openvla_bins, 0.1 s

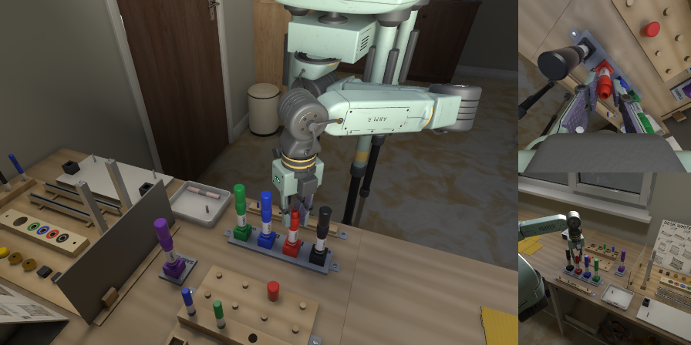R 75 95 664, 2 78 62, -91 27 -32, 23. Base. Camera 1355, -2 -78 -62

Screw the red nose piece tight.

128 128 128 129 150 144 0 128 128 128
